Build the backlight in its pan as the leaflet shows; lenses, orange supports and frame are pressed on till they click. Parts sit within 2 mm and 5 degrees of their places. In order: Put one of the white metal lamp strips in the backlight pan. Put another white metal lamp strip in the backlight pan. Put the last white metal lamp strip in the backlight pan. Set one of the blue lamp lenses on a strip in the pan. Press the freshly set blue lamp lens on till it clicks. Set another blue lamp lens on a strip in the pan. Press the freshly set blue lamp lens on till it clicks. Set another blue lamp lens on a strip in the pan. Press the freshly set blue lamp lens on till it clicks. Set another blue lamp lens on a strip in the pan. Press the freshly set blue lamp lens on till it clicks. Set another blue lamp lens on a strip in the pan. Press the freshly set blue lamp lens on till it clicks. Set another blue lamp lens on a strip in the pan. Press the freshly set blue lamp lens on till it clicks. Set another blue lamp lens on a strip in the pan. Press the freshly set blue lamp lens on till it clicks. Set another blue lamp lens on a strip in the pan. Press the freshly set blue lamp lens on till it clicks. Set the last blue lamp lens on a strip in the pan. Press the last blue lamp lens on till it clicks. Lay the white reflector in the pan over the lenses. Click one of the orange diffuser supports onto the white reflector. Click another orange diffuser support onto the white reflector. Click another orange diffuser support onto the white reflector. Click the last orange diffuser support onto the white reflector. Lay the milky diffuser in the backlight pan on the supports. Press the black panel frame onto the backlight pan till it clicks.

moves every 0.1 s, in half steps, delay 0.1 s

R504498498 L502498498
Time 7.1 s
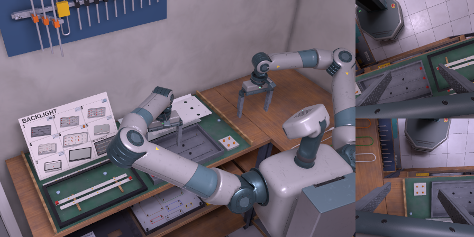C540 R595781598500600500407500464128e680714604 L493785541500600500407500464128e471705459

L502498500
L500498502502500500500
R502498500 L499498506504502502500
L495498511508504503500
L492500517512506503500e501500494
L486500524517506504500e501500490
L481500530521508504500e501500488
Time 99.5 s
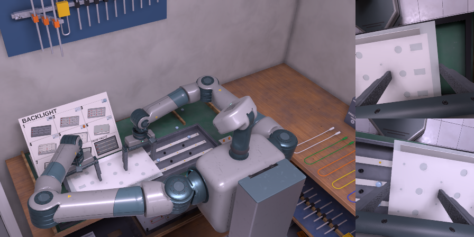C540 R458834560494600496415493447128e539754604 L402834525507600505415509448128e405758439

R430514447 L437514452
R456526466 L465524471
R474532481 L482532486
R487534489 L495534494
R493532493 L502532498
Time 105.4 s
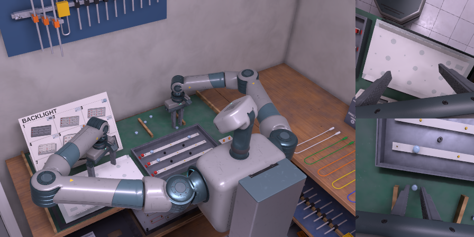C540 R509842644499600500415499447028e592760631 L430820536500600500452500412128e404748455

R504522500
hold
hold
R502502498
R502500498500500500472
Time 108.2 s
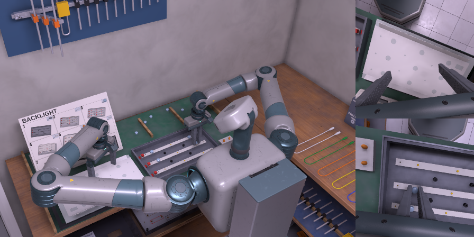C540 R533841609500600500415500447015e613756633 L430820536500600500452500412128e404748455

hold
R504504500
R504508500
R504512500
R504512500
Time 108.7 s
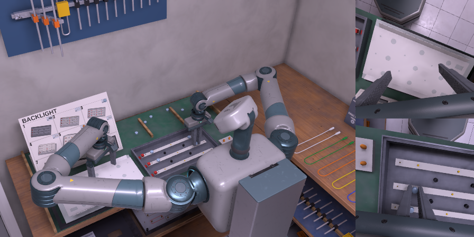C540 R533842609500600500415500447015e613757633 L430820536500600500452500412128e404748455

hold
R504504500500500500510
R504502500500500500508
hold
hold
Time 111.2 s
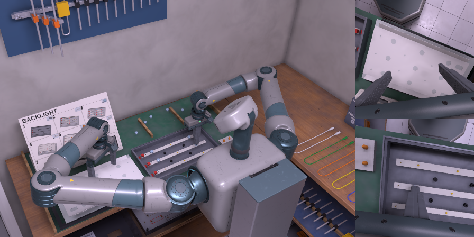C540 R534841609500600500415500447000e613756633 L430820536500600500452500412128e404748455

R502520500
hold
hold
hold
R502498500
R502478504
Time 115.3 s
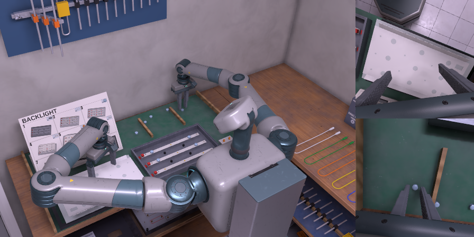C540 R516842683500600500415500447028e583765629 L430820536500600500452500412128e404748455

R504522496
R504516498
R502508498
hold
hold
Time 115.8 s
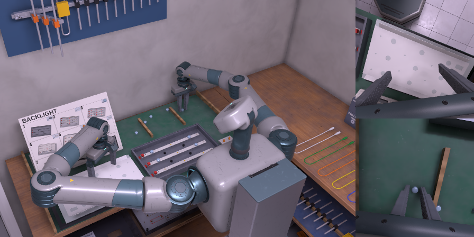C540 R517845683500600500415500447028e583766629 L430820536500600500452500412128e404748455

R502498498500500500472
hold
hold
hold
R504498498
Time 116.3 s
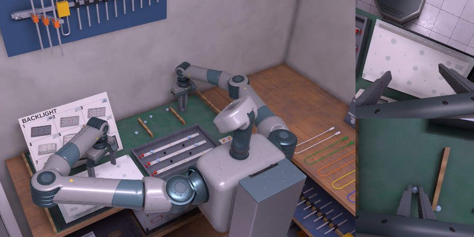C540 R517845683500600500415500447016e582766629 L430820536500600500452500412128e404748455

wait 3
R504476500
R504454496
R510430477
R517424450e553448511
R529440415e584448516
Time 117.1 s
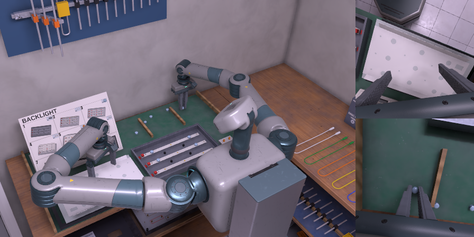C540 R517837680500600501415501447016e587761630 L430820536500600500452500412128e404748455

R537462386
R543484365
R546494357
R547498352
R547500352
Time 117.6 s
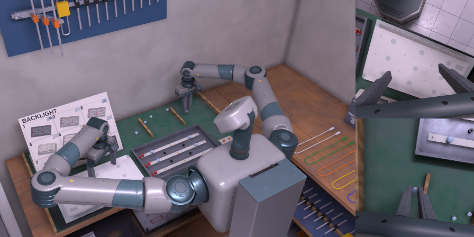C540 R524833656500600501415501447016e606754633 L430820536500600500452500412128e404748455

R547500352e560488500
R545500353e550488499
R545500353e540488498
R545500353
R547500352
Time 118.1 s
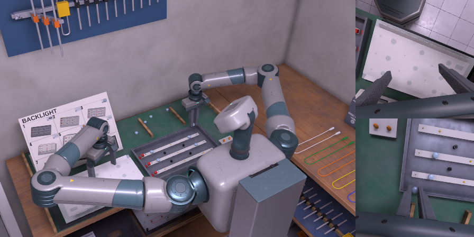C540 R532833631500600501415500447016e617751632 L430820536500600500452500412128e404748455

R545500353
R545500355
R542504363e494496501
R535518388
R528532417
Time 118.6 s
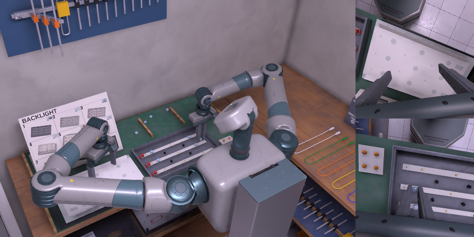C540 R540833603500600501415500447016e618751632 L430820536500600500452500412128e404748455

R517544450
R509544473
R505532489
hold
hold
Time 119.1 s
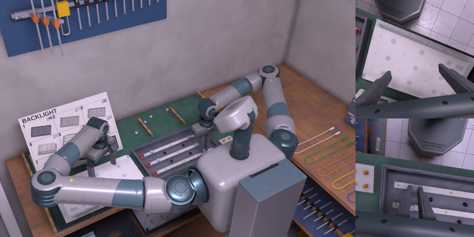C540 R542841595500600500415500447016e616755633 L430820536500600500452500412128e404748455

R502502498
hold
hold
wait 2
R502506500
R502514500
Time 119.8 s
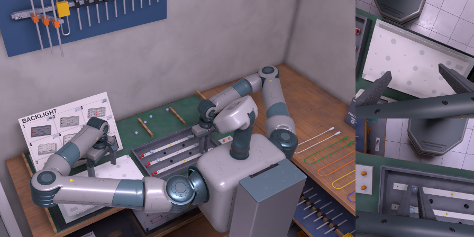C540 R542841595500600500415500447016e616756633 L430820536500600500452500412128e404748455

hold
R502508500500500502510
R502502500500500502507
hold
hold
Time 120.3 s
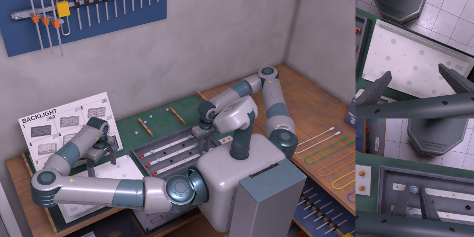C540 R542843595500600500415500447023e616757633 L430820536500600500452500412128e404748455

hold
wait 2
R502486500
R502476500
R502474500
hold
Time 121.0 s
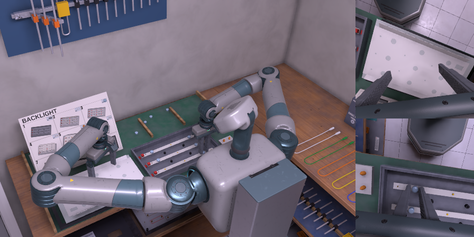C540 R542841595499600500415499447023e617756633 L430820536500600500452500412128e404748455

hold
hold
hold
R502498500500500500477
hold
hold
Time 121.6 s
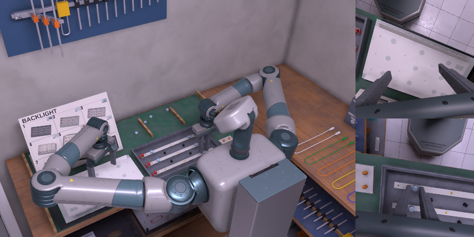C540 R542840595500600500415500447002e617755633 L430820536500600500452500412128e404748455

hold
R502504498
R502512498
R502518498
R502522500
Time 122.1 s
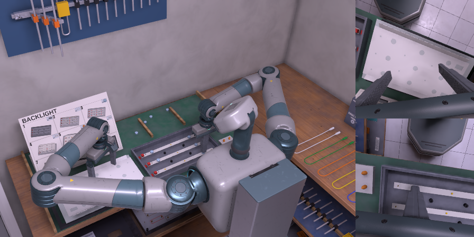C540 R542841595500600500415500447000e617756633 L430820536500600500452500412128e404748455

R502520500
R502520500
hold
hold
R502496500e496490498
R498472504
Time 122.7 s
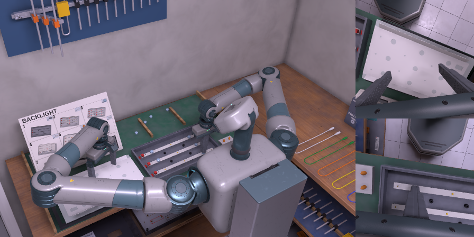C540 R542841595500600500415500447000e616756633 L430820536500600500452500412128e404748455

R476454525502500502500
R451440549506500503500
R425452576509500505500
R407470596509500505528
R397488609509500507500e439496498 L502498500
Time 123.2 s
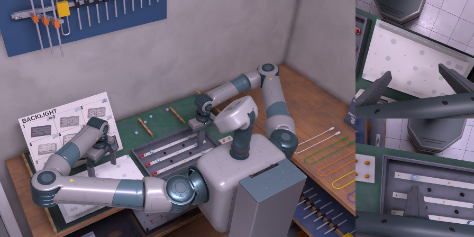C540 R534833603498600503415500447000e612751632 L430820535500600500452500412128e404748455

R391494614511500507500
R389496614513500507500
R389496614513500507500
R389498614513500509500
R389496616513500509500
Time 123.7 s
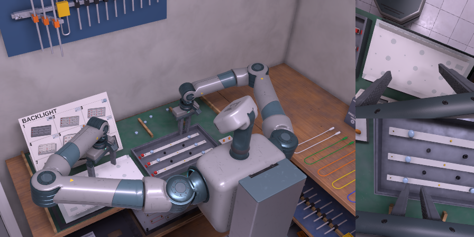C540 R513833625495600508415500447028e598752632 L430820536500600500452500412128e404748455

R389496616513500509500
R389496616513500509500e403514480
R389498616513500509500
R391496616513500509500
R393498613513500509500
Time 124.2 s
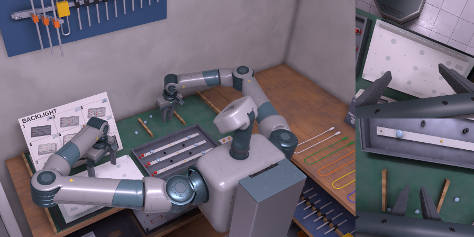C540 R491832648491598515415500447028e579755628 L430820536500600500452500412128e404748455

R398502607513500509500
R418516587
R442532562509500505500
R468544537
R484546520
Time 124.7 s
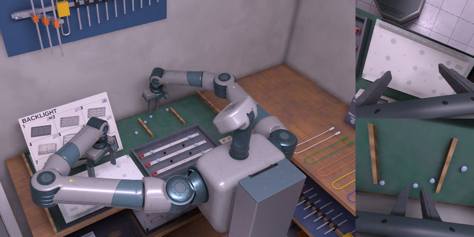C540 R473835665487597520415500447028e561761620 L430820536500600500452500412128e404748455

R495534509
hold
R502506500
hold
hold
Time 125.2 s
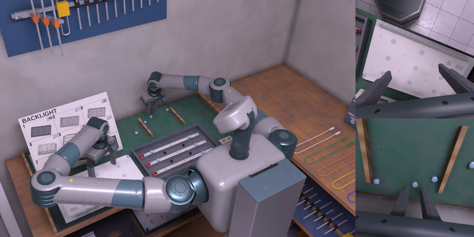C540 R472841667486597522415500447028e559764620 L430820536500600500452500412128e404748455

hold
R504508500
R506516499
R506522499
R504522498
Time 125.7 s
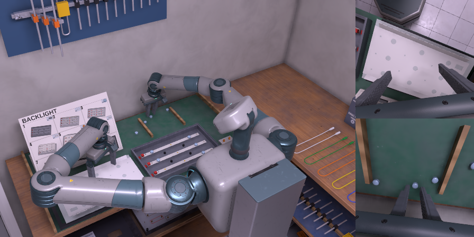C540 R472843667486597522415500447028e560765620 L430820536500600500452500412128e404748455

R504514498
hold
hold
R504500500500500500472
hold
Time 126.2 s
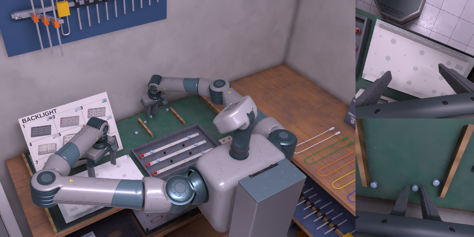C540 R472845667486597522415500447023e560767620 L430820536500600500452500412128e404748455

hold
hold
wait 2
R504476498
R504454496
R512428481
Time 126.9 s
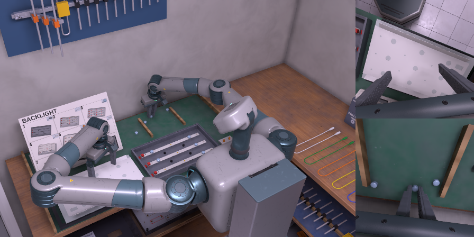C540 R472841667486597522415500447016e560765620 L430820536500600500452500412128e404748455

R522420460
R539436428
R554460400
R564482379
R567494371498500500500
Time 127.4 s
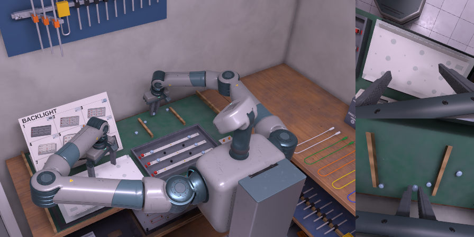C540 R480832651486596523415500447016e572756625 L430820536500600500452500412128e404748455

R569498366e564470520
R571500366e552476515
R571500364e539480510
R571502366e531484507
R567502371
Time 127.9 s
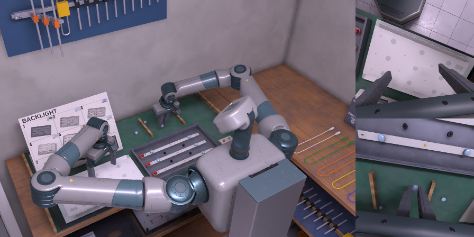C540 R491832628485596523415500447016e584750629 L430820536500600500452500412128e404748455

R562506379
R551518404
R537534430
R522544460
R512546479
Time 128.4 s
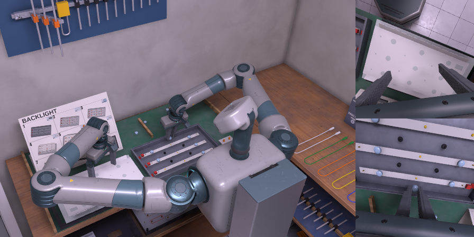C540 R500837610486597522415500447016e585751629 L430820536500600500452500412128e404748455

R507532491
hold
hold
hold
hold
R502504500
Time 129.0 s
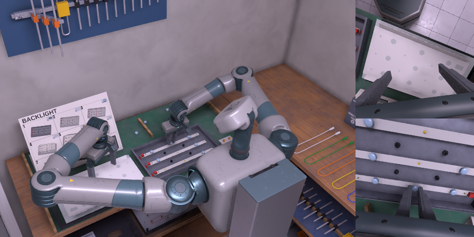C540 R501840610486597522415500447016e585754629 L430820536500600500452500412128e404748455

R502508500
R502512500
R502512500
hold
R504504500500500500510
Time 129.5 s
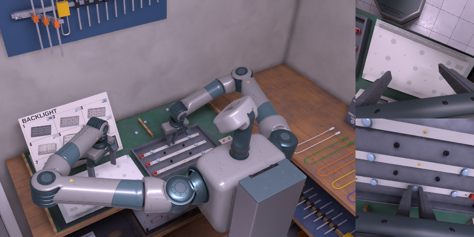C540 R501842610486597522415500447016e585755629 L430820536500600500452500412128e404748455

R504504500500500500507
hold
hold
hold
hold
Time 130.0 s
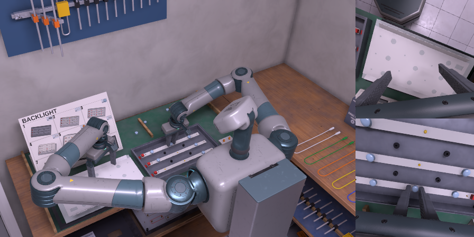C540 R501843610486597522415500447022e585755629 L430820536500600500452500412128e404748455

hold
R504492498487500491500
R506486495474500483500
R506480495464500478500
R503480494464500478500
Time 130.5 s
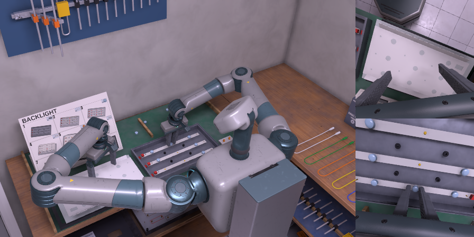C540 R501841610495599509415501447023e584755629 L430820536500600500452500412128e404748455

R503484494472500485500
hold
hold
hold
hold
